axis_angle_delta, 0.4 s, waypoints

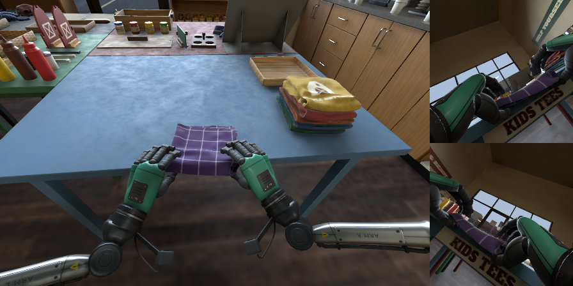R 503 -85 11, 80 43 -41, 36 20 91, 44, tips 15 14 125, 21 73 125, 4 73 125, -13 71 122, -28 73 109. L 499 52 13, 81 -41 -42, -39 17 -91, 37, tips 15 -20 124, 21 -71 125, 4 -73 125, -13 -71 122, -28 -74 109. Base. Head -6 30. Camera 206 -10 377, 70 -9 -71, -10 -99 3

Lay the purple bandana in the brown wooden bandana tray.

right position: -0.3 -0.1 0.8; rotation: -0.32 0.95 -0.04 0.6; gripper: 1.7; thumb: 0.1 2.0 -0.3; index: 0.0 -0.9 -0.2; middle: 0.0 -0.5 -0.1; ring: 0.0 -0.5 0.0; little: 0.0 -0.5 0.0
left position: -0.2 0.1 0.6; rotation: 0.21 0.98 0.02 0.5; gripper: 2.3; thumb: 0.0 -0.7 0.0; index: 0.0 0.8 0.0; middle: 0.0 0.8 0.0; ring: 0.0 0.8 0.0; little: 0.0 0.7 0.0
base: -0.1 0.0 0.0
head: 0.1 -0.2
